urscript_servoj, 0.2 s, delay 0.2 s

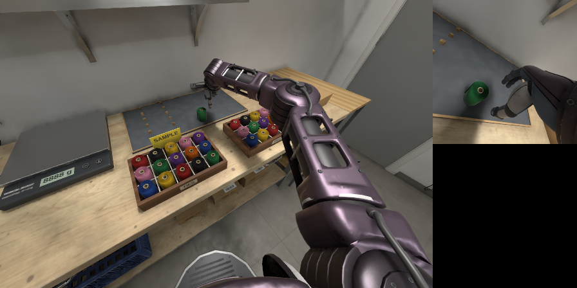R joints 96 25 -98 58 69 -57 46, 709 -149 110, 9 0 -100, 99 -8 9, 54, tips 12 6 104, 20 73 105, 6 73 106, -8 33 55, -18 33 50. Torso joints 640. Base. Camera 129 -23 461, 66 -18 -73, -27 -96 0
servoj([1.6841, 0.4410, -1.7029, 1.0168, 1.1963, -0.9933, 0.8106])
rq_move(83)
set_thumb([0.012, 0.006, 0.104])
set_index([0.020, 0.073, 0.105])
set_middle([0.006, 0.073, 0.106])
set_ring([-0.008, 0.033, 0.055])
set_little([-0.018, 0.033, 0.050])
set_torso([0.640])
set_base([0.000, 0.000, 0.0000])

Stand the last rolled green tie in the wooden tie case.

servoj([1.6720, 0.3521, -1.7290, 0.9492, 1.2186, -0.9518, 0.7951])
set_thumb([0.012, 0.005, 0.104])
set_middle([0.005, 0.074, 0.106])
set_little([-0.017, 0.033, 0.049])
set_torso([0.639])
set_base([0.000, 0.000, 0.0001])
